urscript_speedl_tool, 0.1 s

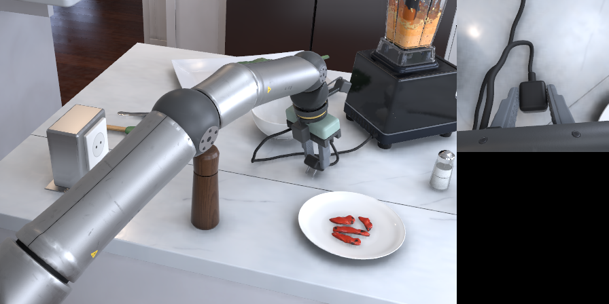R 211 670 1056, 22 96 15, 62 -2 -78, 36. Camera 1618, 2 53 85, 100 -3 0

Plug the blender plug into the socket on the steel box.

speedl(in_tool([0.000, 0.000, 0.000, 0.00, 0.00, 0.00]), a=5)
rq_move(175)
